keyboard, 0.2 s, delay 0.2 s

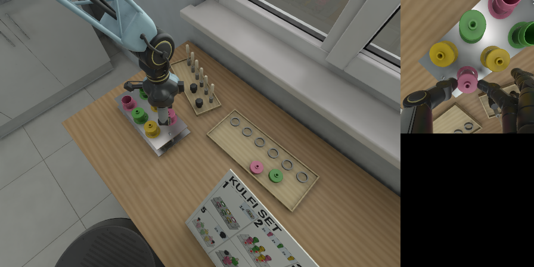R -120 584 370, -2 100 0, 2 0 100, 38, tips 0 -31 176, 30 95 176, 0 30 178, -30 97 176. Base. Camera 689, -2 90 44, 100 2 0

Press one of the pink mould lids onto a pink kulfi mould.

> f4 x16 thumb 0 5 -3 index 0 -3 1 middle 0 -6 -5 ring 0 -4 1
